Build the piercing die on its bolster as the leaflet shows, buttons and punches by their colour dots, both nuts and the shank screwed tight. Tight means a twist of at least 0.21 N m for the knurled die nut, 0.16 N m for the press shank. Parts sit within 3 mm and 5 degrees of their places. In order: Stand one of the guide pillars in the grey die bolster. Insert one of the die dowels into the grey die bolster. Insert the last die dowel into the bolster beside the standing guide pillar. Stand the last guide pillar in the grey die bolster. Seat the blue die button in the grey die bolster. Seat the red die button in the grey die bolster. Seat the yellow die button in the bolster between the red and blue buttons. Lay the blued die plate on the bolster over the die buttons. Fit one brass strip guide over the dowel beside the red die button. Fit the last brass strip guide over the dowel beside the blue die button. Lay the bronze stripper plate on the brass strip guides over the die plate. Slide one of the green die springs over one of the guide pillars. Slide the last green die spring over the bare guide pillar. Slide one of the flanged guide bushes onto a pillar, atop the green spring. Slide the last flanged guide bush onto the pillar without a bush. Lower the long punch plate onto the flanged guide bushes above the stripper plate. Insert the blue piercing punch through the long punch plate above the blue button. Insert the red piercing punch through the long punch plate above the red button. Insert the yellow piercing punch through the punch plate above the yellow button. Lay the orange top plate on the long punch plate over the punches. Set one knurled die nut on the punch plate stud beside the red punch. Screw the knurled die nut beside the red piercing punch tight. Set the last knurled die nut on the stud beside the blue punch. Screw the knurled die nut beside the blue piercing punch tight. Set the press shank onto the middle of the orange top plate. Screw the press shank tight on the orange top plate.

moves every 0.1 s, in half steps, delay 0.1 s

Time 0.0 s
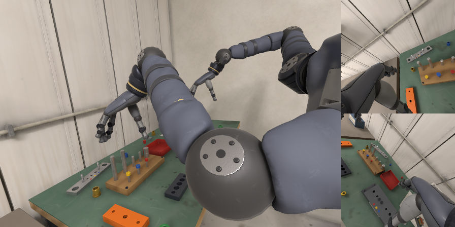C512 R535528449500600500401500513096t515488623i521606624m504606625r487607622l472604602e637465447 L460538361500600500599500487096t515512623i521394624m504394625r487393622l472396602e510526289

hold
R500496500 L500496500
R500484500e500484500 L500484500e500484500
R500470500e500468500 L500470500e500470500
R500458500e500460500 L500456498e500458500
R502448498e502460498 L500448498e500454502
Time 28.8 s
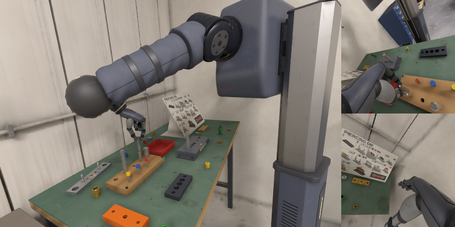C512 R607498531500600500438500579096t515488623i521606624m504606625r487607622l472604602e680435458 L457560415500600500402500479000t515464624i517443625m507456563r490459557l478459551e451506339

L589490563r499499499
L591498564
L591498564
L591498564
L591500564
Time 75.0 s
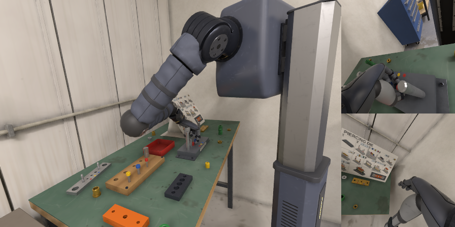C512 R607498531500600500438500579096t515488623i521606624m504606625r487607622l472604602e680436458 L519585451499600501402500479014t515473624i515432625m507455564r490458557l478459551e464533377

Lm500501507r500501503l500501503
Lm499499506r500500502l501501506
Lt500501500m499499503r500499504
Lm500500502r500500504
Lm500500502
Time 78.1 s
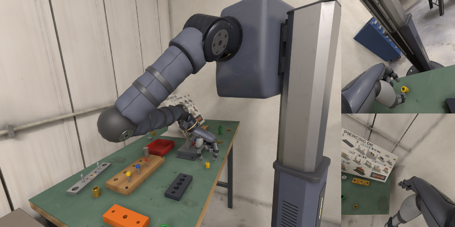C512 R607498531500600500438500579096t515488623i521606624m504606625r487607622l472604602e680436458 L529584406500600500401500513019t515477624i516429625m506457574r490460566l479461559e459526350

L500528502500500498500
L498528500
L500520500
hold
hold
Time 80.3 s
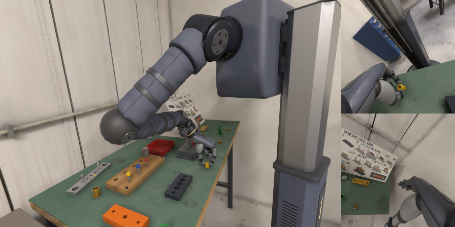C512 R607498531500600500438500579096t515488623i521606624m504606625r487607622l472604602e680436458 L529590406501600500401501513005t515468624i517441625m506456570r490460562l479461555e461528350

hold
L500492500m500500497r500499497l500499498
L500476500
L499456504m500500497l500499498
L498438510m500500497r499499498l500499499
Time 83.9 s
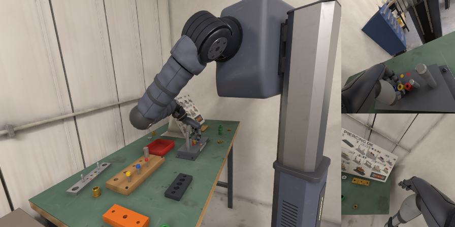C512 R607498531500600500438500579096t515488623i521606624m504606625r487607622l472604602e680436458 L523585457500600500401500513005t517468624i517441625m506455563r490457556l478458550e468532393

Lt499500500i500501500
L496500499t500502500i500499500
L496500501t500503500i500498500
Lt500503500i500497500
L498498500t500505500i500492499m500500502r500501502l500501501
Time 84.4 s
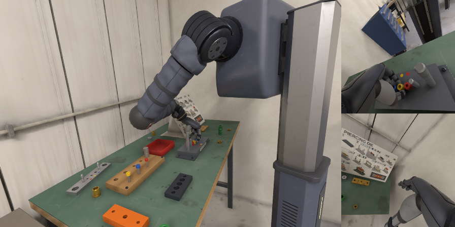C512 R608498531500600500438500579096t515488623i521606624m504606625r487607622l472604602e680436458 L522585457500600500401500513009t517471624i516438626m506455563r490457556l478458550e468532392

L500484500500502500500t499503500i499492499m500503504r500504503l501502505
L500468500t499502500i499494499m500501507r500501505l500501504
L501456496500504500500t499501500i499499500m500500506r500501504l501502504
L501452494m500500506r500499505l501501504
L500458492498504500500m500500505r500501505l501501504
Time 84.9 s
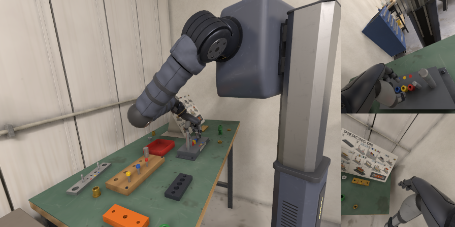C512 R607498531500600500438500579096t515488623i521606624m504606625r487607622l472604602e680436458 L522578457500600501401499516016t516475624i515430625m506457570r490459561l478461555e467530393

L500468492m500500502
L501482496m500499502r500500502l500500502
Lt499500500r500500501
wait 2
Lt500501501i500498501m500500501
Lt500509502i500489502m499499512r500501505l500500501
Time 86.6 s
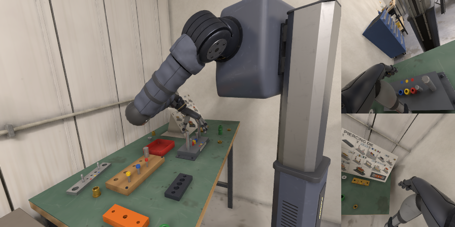C512 R607498531500600500438500579096t515488623i521606624m504606625r487607622l472604602e680436458 L522571455500600500402500518096t515510624i521397625m504396625r487397622l472400605e465528393

L480452441500508500500t500495500m500506500l500503501
L472462417500508500500t500495500m500504500r500504500l500503501
L467476401500508500500t500497500i500502501m500501500e460474418
L465488395500510500500t500491501i500505501m500502500
L465496393498510500500t500499500i499500500m500501500
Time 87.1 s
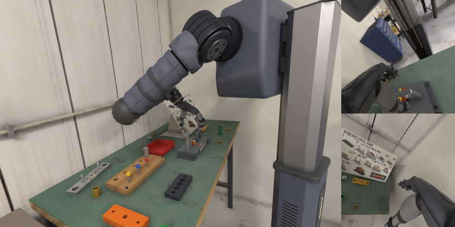C512 R607498531500600500438500579096t515488623i521606624m504606625r487607622l472604602e680436458 L517561438500600501403500524072t515497624i521411625m504410625r488409622l473411609e456523380

L465500395498510500500i500499500
L467500395498510500500
L467502395498510500500i500499500
L465502395500510500500
L464506397500510500500
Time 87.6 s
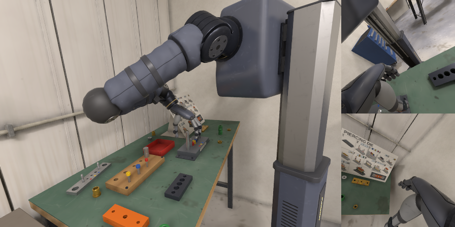C512 R607498531500600500438500579096t515488623i521606624m504606625r487607622l472604602e680435458 L509560412500600500405500532070t515496624i521411626m504411625r488410622l473411609e450512351

L466516397498510500500
L469534406498510500500
L472558419498510500500
L478574438500510500500
L486580460500508500500
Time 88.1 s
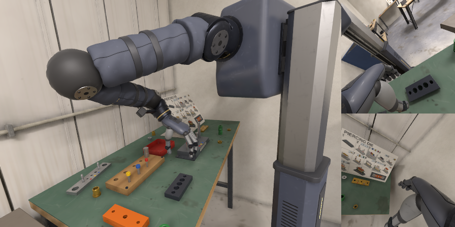C512 R607498531500600500438500579096t515488623i521606624m504606625r487607622l472604602e680435458 L500566384501600500409500541070t515496624i521411625m504411625r488410622l473411609e452494328

L492574478500508500500
L498560491
L500538498500504500500
L500516498
L500502500500500502500
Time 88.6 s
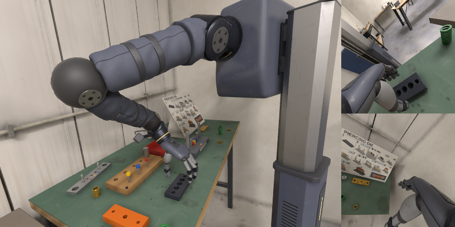C512 R607498531500600500438500579096t515488623i521606624m504606625r487607622l472604602e680435458 L497585376501600501412501548070t515496624i521411625m504411625r488410622l473411609e454499328

hold
hold
L500514502
L499528504
L500532502
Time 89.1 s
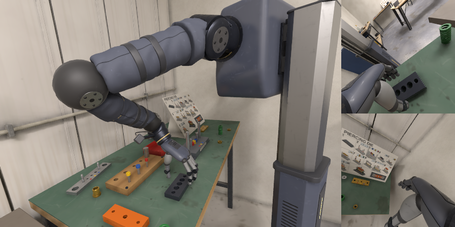C512 R607498531500600500438500579096t515488623i521606624m504606625r487607622l472604602e680435458 L497587377500600500412500548070t515496624i521411625m504411625r488410622l473411609e454500328

L500526500
L500514500
hold
L500500500
hold
Lt500496500i500504500m500504500r500503500l500502500
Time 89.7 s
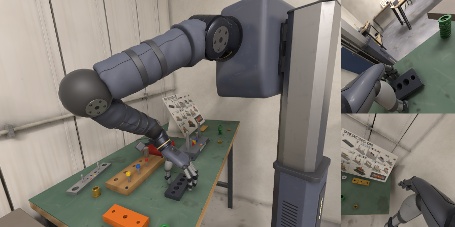C512 R607498531500600500438500579096t515488623i521606624m504606625r487607622l472604602e680435458 L497592377500600500412500548070t515496624i521411625m504411625r488410622l473411609e455504329

Lt500495500m500505500r500504500l500503500
Li500505500m500505500r500504500l500502500
Lt500496500i500505500m500505500r500504500l499499499
Lt500496500i500505500m500505500r500504500l499497498
Lt500496500i500505500m500505500r500505500l499496498
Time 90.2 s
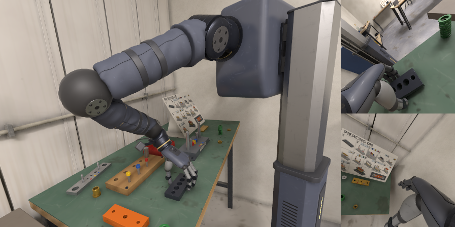C512 R607498531500600500438500579096t515488623i521606624m504606625r487607622l472604602e680435458 L497592377500600500412500548058t515490624i521417625m504417625r488415622l474418611e455504329

Lt500496500i500505500m500505500r500505500l499492498
Lt500496500i500505500m500501500r500505500
Lt500501500i500499500r500505500
Lt501491499i500504499m500502499r500506500
Lt501481497i500510499m500506499r500503499
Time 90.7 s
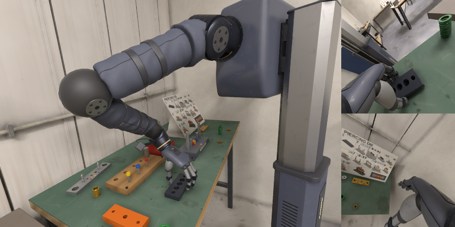C512 R608498531500600500438500579096t515488623i521606624m504606625r487607622l472604602e680435458 L497592377500600500412500548052t515488625i521421626m504420625r488421622l472411609e455504329

Lt502473495i500514498m500508499r500504499l500501500
Lm500507499
Lt502473495i500515498m500509499
Lm500509498l500501500
Ll500502501
hold
L500498500
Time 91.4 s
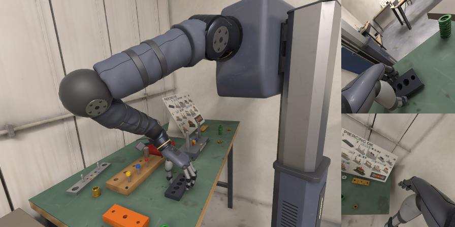C512 R607498531500600500438500579096t515488623i521606624m504606625r487607622l472604602e680435458 L497592377500600500412500548049t515485624i521422626m504422625r487421622l472412610e455504329

L500482500t501474494l500499500
L500462500
L502438502
L503416505
L506400511
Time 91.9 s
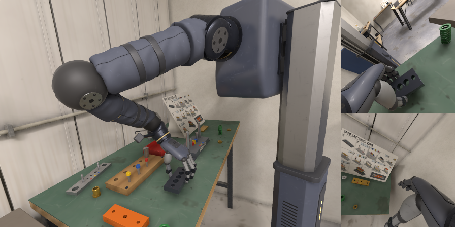C512 R607498531500600500438500579096t515488623i521606624m504606625r487607622l472604602e680435458 L497583377500600500412500548049t516485624i521422626m504422625r487422622l472412610e454500328

L508396520
L510400533
L515408546
L522422562e484536556
L527438577e483558582
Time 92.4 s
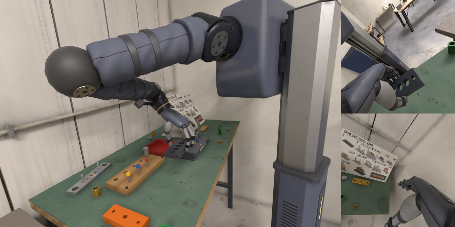C512 R607498531500600500438500579096t515488623i521606624m504606625r487607622l472604602e680435458 L500557386500600500412500548049t516485624i521422626m504422625r487422622l472412610e451494329

L530462590e487572603
L533482599e494572619
L534492601500500502500e503564623
L534496599t499474494i499515497l500498499e512552621
L534498599e519540614
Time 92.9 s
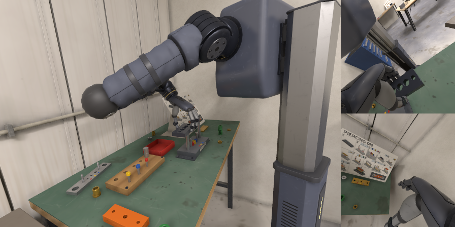C512 R607498531500600500438500579096t515488623i521606624m504606625r487607622l472604602e680435458 L508550411500600500412500548049t516485624i521422626m504422625r487422622l472412610e449511357

L534496599e524528611
L534496599e527520606
L533500599e532514601
L533510597e536510591
L532522592e540510582
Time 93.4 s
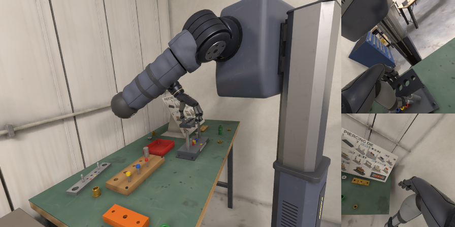C512 R607498531500600500438500579096t515488623i521606624m504606625r487607622l472604602e680435458 L516551436500600499412500548049t515485624i520422626m504422625r487422622l473414610e456519387

L526542579e540514563
L522560562e538518543
L514566540e530520523
L506560520e519518506
L501548506e511514496
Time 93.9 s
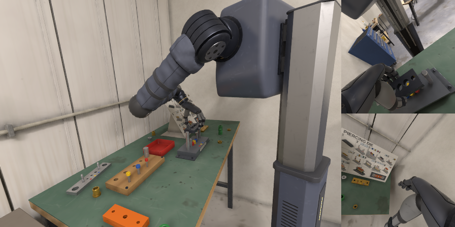C512 R607499531500600500438500579096t515488623i521606624m504606625r487607622l472604602e680435458 L523566456499600499412500548049t515485624i520422626m504422625r487422622l473414610e466523403

L500532500e507510495
L500514498e503504496
hold
hold
hold
hold
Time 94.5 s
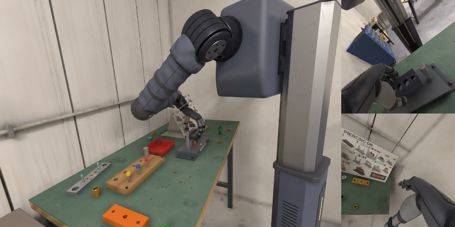C512 R607498531500600500438500579096t515488623i521606624m504606625r487607622l472604602e680435458 L523573457500600500412500548049t515485624i520422626m504422625r487422622l473414610e468526402

L500496500
L500496500500502500500
L500496500
L500498500500502500500
L500502500
L500504498
L500504498
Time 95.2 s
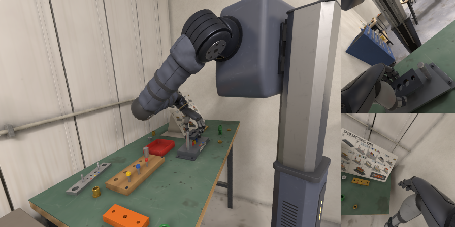C512 R607498531500600500438500579096t515488623i521606624m504606625r487607622l472604602e680435458 L522574457500600500413500549049t515485624i520422626m504422625r487422622l473414610e468526403

L500502500
hold
hold
L500496498
hold
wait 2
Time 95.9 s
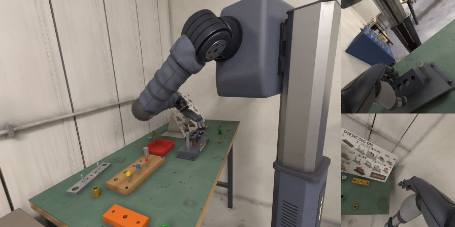C512 R607498531500600500438500579096t515488623i521606624m504606625r487607622l472604602e680435458 L523575457500600500413500549049t515485624i520422626m504422625r487422622l473413610e469527403

L500500500
L500504500
L500506500
L500504500
L500506498
L500506498
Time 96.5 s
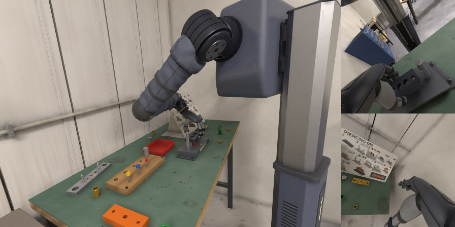C512 R607498531500600500438500579096t515488623i521606624m504606625r487607622l472604602e680435458 L522577457500600500413500549049t515485624i520422626m504422625r487422622l473413610e469527402

L500506500
L502506500
L502506498
L500506498
L500506498
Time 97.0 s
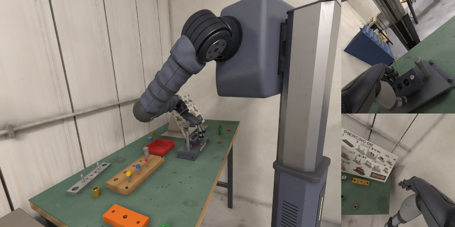C512 R607498531500600500438500579096t515488623i521606624m504606625r487607622l472604602e680435458 L523580457500600500413500549049t515485624i520422626m504422625r487422622l473413610e470528402

L500506500
L500504500
L500504500
L500506498
L500506498
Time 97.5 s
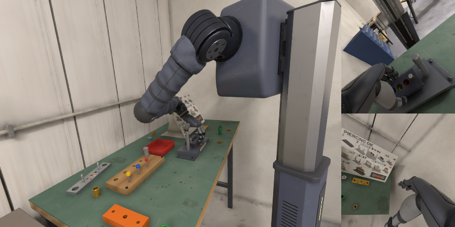C512 R607498531500600500438500579096t515488623i521606624m504606625r487607622l472604602e680435458 L523583457500600500413500549049t515485624i520422626m504422625r487422622l473412610e471529402

L500506500
L500504500
L500502498
hold
hold
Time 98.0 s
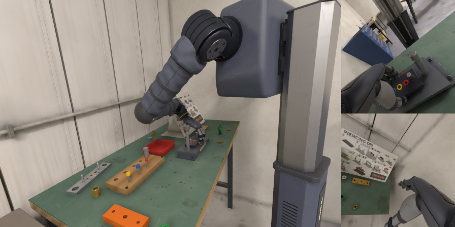C512 R607498531500600500438500579096t515488623i521606624m504606625r487607622l472604602e680435458 L522585457500600500413500549049t515485624i520422625m504422625r487422622l473412610e471530402

L500500500t500486498i500507499m501504499r500502500l500499500
Lt500499500i500500501m500500501r500500501l500501500
Lt500501500i500499500m500498500r500498500l500499500
Lt500502500i500497500m500497500r500497500l500497499
Lt500503500i500496500m500496500r500496499l500496499
Lt500507500i500492500m500493500r500493500l500493497
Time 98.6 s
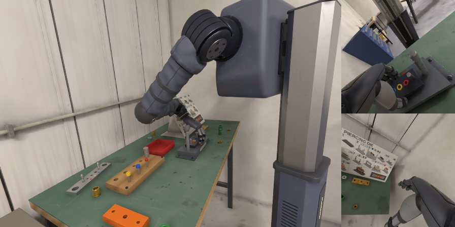C512 R607498531500600500438500579096t515488623i521606624m504606625r487607622l472604602e680435458 L522585457500600500413500549054t515488624i521420626m504419625r487419622l472410609e471530402

Lt500506500i500494500r500494500
Lt500503500l500497499
Ll500499500
Ll500501501
Ll500504501
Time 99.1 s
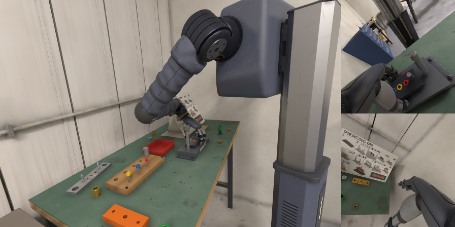C512 R607498531500600500438500579096t515488623i521606624m504606625r487607622l472604602e680435459 L522585457500600500413500549066t515494624i521413626m504413626r487413622l473406608e471530402

hold
hold
hold
L500488498
L500470498l499496499
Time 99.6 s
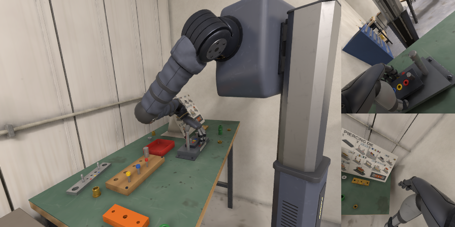C512 R607498531500600500438500579096t515488623i521606624m504606625r487607622l472604602e680435458 L522585457500600500413500549066t515494624i521413626m504413625r487413622l474414610e471530402

L510452502500498500500
L529442508500494500500l499497499
L552448513500492500500
L576466520500490500500
L589484523500490500500
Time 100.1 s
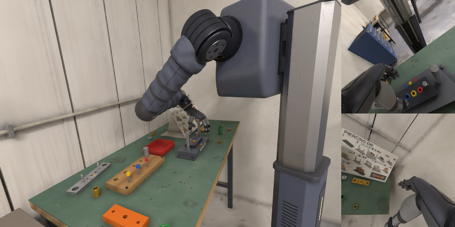C512 R607498531500600500438500579096t515488623i521606624m504606625r487607622l472604602e680435458 L531573459500600500411500545066t515494624i521413626m504413625r487413622l473410609e471528405

L595496524500490500500
L593510524500490498500
L586526520500488498500
L570542515500490500500
L549552512500492500500
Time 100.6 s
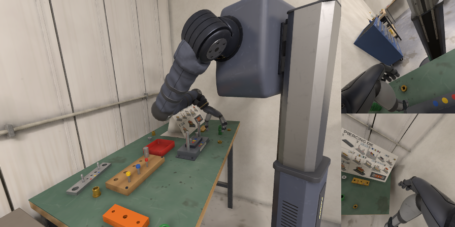C512 R608498531500600500438500579096t515488623i521606624m504606625r487607622l472604602e680435458 L555575465500600500407500535066t515494624i521413626m504413625r487413622l472410609e486531415

L529554508500492498500e522514501
L512546502502494498500e511512494
L502532498
hold
L500502500
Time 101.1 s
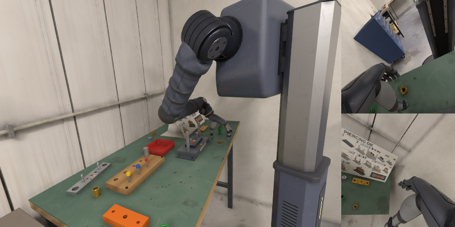C512 R607498531500600500438500579096t515488623i521606624m504606625r487607622l472604602e680435458 L561587467500600500405500531066t515494624i521413626m504413625r487413622l472410609e492535415

hold
hold
Lt500492500i500507500m500508500r500508500l500509500
Lt500488500i500510500m500512500r500512500l500513500
Lt500488500i500510500m500512500r500511500l500511500
Lt500497500i500505500m500506500
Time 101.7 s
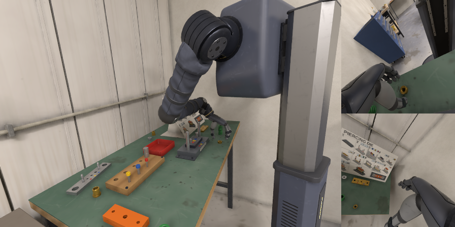C512 R607498531500600500438500579096t515488623i521606624m504606625r487607622l472604602e680435458 L561587467500600500405500531049t515485625i521421626m504422626r487422622l472421609e492535415

Lt500497500i500504500
Li500503499m500501499
Lt501489498i500507499m500504499
Lt500497500i500502500m500501500
L498508500500498500500t500501500i501499500m500499500
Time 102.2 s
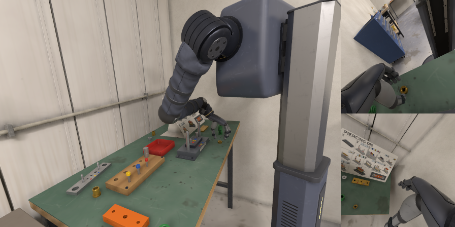C512 R607498531500600500438500579096t515488623i521606624m504606625r487607622l472604602e680435458 L561587467500600500405500531034t515477624i520429625m504428625r487425622l472424609e492535415

L498520502
L497526504m500499500
L500524502
L500518500
hold
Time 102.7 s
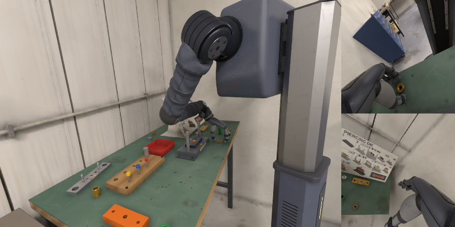C512 R607498531500600500438500579096t515488623i521606624m504606625r487607622l472604602e680435458 L560592467500600500405500530039t515480624i521426625m504426625r487425622l472424609e494536414

hold
hold
Lt500496500i500503500m500504500r500505500l500504500
Lt500495500i500504500r500506500l500505500
Lm500505500r500506500l500505500
Lt500496500i500504500m500505500r500506500l500505500
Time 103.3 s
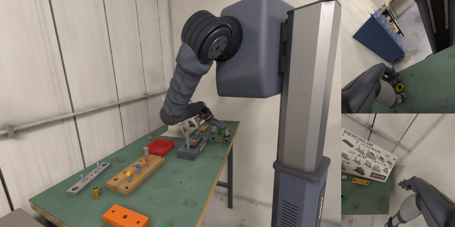C512 R607498531500600500438500579096t515488623i521606624m504606625r487607622l472604602e680435458 L560593467500600500405500530032t515476624i521429625m504430625r487430622l472428609e494536414

Lt500497500i500504500m500505500r500506500l500505500
Lt500496500i500504500m500505500r500506500l500505500
Lt500496500i500504500m500505500r500506500l500505500
Lt500496500i500504500m500505500r500506500l500505500
Lt500496500i500504500m500505500r500506500l500505500
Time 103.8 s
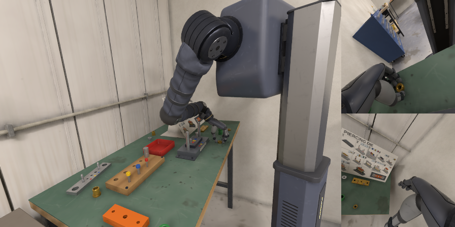C512 R607498531500600500438500579096t515488623i521606624m504606625r487607622l472604602e680435458 L560593467500600500405500530020t515471624i521435625m504437625r487439622l472435609e494536414

Lt500501500i500504500m501500500r500506500l500505500
Li500504500m500499500r500506500l500506500
Lt500495499i499501500m500502499r500500499l500502500
Lt501488497i499502499m500504499
Lt501489498i500501499
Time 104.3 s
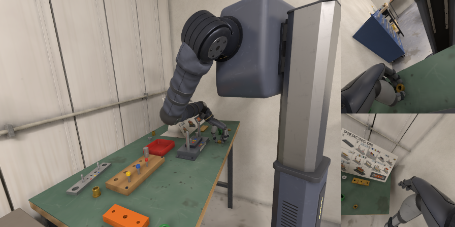C512 R607498531500600500438500579096t515488623i521606624m504606625r487607622l472604602e680435458 L560593467500600500405500530019t515472625i521438626m504438626r487446622l472442609e494536414

Li500503499
Li500505499
Lt500492498
Lm500505498
hold
L500498500
L496482497
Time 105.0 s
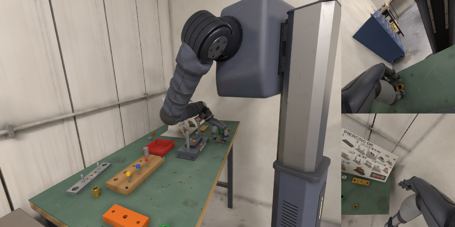C512 R607498531500600500438500579096t515488623i521606624m504606625r487607622l472604602e680435458 L560593467500600500405500530017t516469624i521437626m504438626r487444621l472441609e494536414

L489464496
L470452486
L448446475
L427446466
L416448460t499490497i500505498
